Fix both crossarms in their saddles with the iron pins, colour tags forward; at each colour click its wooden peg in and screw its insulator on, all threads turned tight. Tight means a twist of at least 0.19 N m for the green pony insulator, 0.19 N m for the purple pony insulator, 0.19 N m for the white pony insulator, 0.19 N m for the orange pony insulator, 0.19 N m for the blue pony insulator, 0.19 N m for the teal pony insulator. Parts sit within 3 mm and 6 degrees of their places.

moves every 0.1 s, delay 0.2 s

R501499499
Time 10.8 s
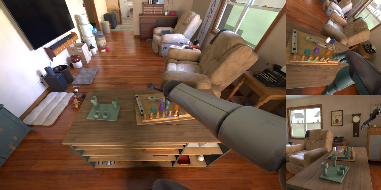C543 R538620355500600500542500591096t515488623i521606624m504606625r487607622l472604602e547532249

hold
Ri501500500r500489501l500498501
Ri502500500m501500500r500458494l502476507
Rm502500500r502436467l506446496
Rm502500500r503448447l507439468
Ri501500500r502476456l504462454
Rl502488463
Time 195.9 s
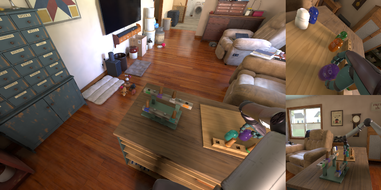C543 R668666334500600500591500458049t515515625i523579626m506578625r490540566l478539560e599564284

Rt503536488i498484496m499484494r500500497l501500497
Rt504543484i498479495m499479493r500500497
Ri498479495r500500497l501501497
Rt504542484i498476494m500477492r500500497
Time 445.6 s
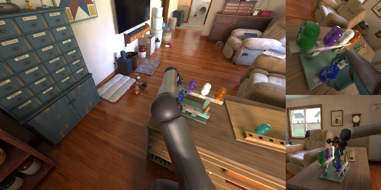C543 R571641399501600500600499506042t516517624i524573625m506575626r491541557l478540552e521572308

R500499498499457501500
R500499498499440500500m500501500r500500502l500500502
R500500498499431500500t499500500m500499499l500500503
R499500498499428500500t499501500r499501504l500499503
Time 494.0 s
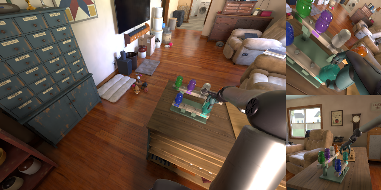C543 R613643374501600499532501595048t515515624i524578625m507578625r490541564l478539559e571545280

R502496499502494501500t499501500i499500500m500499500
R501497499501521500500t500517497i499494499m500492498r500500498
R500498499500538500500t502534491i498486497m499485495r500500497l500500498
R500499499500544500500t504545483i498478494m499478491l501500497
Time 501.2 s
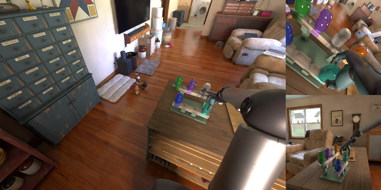C543 R613643374501600499533501594049t515515625i524578626m507579625r491539564l478539557e569545282

R502497499502493501500t499506499m500497499
R501498499501521501500t500524495i499489498m499489497r499500498l500500498
R499499499500538501500t502540487i498482495m499482493r500500497
R499499499500544500500t505545483i497478494m499479492l501500497
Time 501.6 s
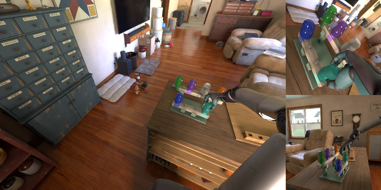C543 R613643374501600500494500600045t516515625i524574626m507575626r491540566l479540560e584549276

R500499499501545500500t506543484i497478494m499478492r500500497
R501499499501546499500t506540486i497479495r500500497l501500498
R501499499500546499500t506537487i498481495m500480493l500500498
R501499499500548499500t504531491i498484496m500483495r500500497l500500498
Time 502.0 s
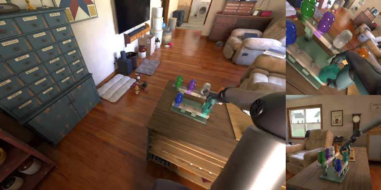C543 R613643374500600500538500593040t514519624i524573625m506575625r491540563l479540557e568545282

R501499499500555500500t504527493i498486497m500486496l500500498
R500499499500563499500t503524494i498487497m500487496r500501497l500500498
R500498499500570499500t503522495i498488498m500488497l500501498
R500498499499573499500t502520496i498489498l500501498
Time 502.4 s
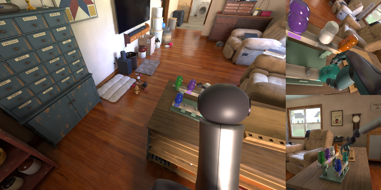C543 R614643374499600500580501559040t515519624i524573626m506575625r491540559l479540554e544551294

R500499499500574499500r499501499
R499500499499572500500t502517497i499492498m500491498
R499501498499565500500t501506499i500498499m500497499r500501500
R499501498499552501500t500499500i500502500m500502500r501499501l500500501
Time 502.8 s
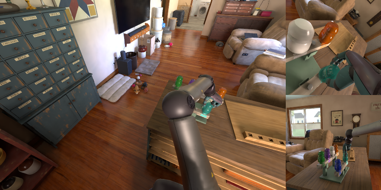C543 R614643374500600501599501484041t515518625i524573626m506575625r490541557l479541552e529571310

R499501498499522501500t500497500i500504500m500503500
R500500498499489501500t501495500i500505500m500504500e491497497
R499500498499459501500
R500499497500440500500i500502500m500502500
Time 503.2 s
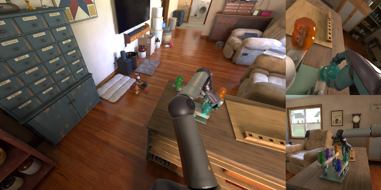C543 R614643374501600501572500430045t515517625i524576626m506578626r491540558l478541553e539585319

R501500497500431500500t500499500
R501500497500427499500m500499500r500500501l500499501
R500501498500426499500t500501500i500499500m500498500r499499502l501499504
R500501498500427499500t500502500r499501505
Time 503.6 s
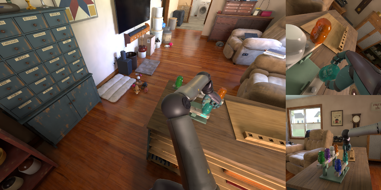C543 R614643374499600501598501478052t515513624i524579625m506580626r491540558l478541553e529573312

R500500498500434499500r499501504l500499504
R500498499501442499500r500500503
R499496500502449499500t499501500r500500502l500500502
R500495500502451499500r500500502e575484463
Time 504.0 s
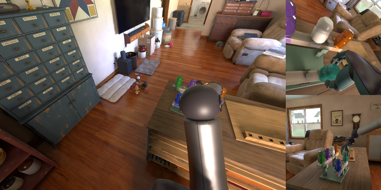C543 R614644374499600499583502555050t516514625i524579625m506579626r490540562l479540557e541553297

R500495499502452499500r500500502l501500501
R501495499502452500500t500504500i499496500m500496500r500500502
R501496500502452500500t500511500i499495500m500494500l500500501
R502496500502453501500t500510500i500495500
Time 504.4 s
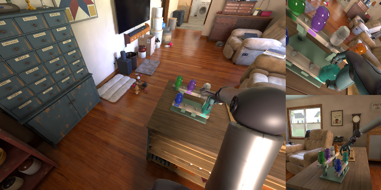C543 R613644374500600499540501592049t515514625i524579625m506579626r490540565l479539559e565545284

R502496500502464501500t500499500i500495500m500499500
Rt500512497i499493499m500492497r500500499l500500499
Rt502530491i498485496m500484494r500500497l501500497
Rt504546482i498479494m499478491
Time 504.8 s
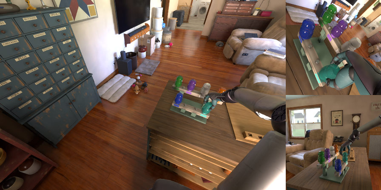C543 R613644374501600500490500600043t516517625i524575626m506576626r490540566l478539560e584549278

Ri498479494m499478492r500500497l501501497
Rt503544482i498477493m499477491r500500497l501500497
hold
Rt503542484i498478494m500478492r500500497l500500498
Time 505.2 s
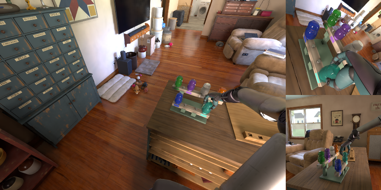C543 R613643374500600500483500599040t516520624i524574625m506575625r490540563l479539557e587550277

R500497499t502539486i497480495m500479493r500500497l500500498
Rt501536487i497481495m500480493l500500498
Rt501533489i498483496m500482494r500501498l500501498
Rt501531490i498484496m500483494
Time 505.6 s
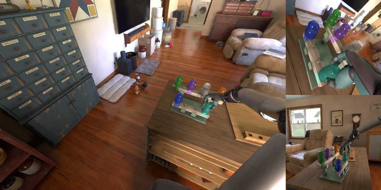C543 R613643374500600500483500599040t516520624i524574625m506575625r490540559l479540554e587550277

Rt501530491m500483495r499501499l500501499
Rr499501499l500501499
Rt501531491
R500498499500503500500
R500498499500512500500t501532490m500482494r500501499
R500498499500521500500
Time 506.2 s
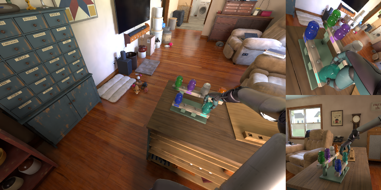C543 R613643374500600500483500599040t516519624i523574625m506575626r490541557l478541551e587550277

R500498499500528500500
R500498499500530499500t502534490i498483496m499481494r500501499
R500498499500531499500
R500498499500531500500
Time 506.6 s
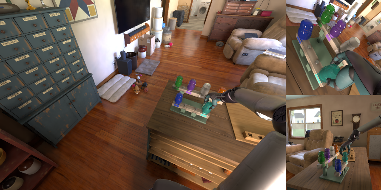C543 R613643374500600500502500600040t515519624i524574625m507575626r490542556l478541551e581548278

R500497499500531500500
R501497499500530500500t504533490m499482494
R501498499500530500500
R501498499501531500500
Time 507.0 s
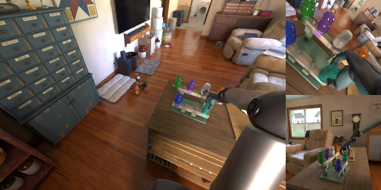C543 R613644374500600500536500593040t514519624i524573625m506575626r490543556l478541551e568545282

R501498499500531499500
R501497499500531499500e444519527
R501497499500531499500
R501497499500531500500
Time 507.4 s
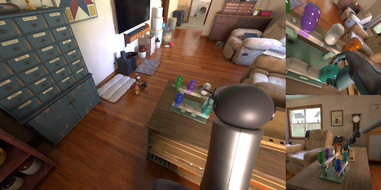C543 R613644374500600500565500576040t514519624i523573625m506575626r490543556l478541551e552547290

R501497498501531500500
R501497498500531500500
R501497498500531499500t507533490i498485496m500482494
R501497498500531500500
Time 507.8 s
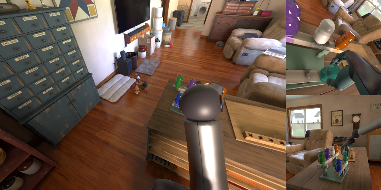C543 R613644374500600500587500549040t513519624i524573625m506575626r490543556l478541551e536555298

R501497498500531500500
R501498498500529500500t509532490
R500498498500524500500
R500498498500518500500
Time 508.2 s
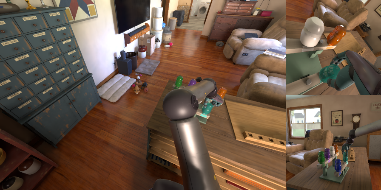C543 R614643374500600501599500517040t511519624i524572625m507575626r490543556l478541551e528564305

R500498497500514501500t513532491
R501499498500496500500
Rt516532491
hold
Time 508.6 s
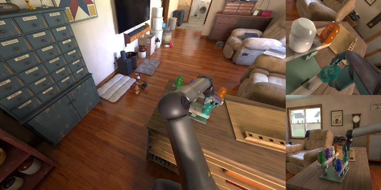C543 R613643374501600501600499494039t508519624i524571625m507576626r490543556l478541551e526571309

hold
hold
Rt508519496i498493498m499490497
Rt501502500i500499500m500499500
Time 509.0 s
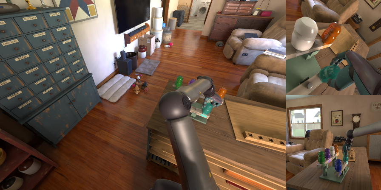C543 R614643374501600500600499502039t512519624i524571625m507575626r490543556l478541551e526569308

Rt500498500i500502500m500502500
Rt500496500i500504500m500504500
Rt501491499i500509500m500508499r500499502l500499502
Rt502486499i499516500m500513499r500499504
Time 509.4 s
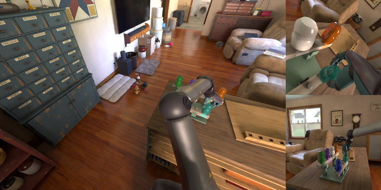C543 R614644374501600501600499502044t512517625i524573625m507577626r490543556l478541551e526569308

Rt502491500i499512500m499507500l501498505
Rt502497500i500505500r500499506l500499503
hold
Rt501502500m500499500r500500503l500500502
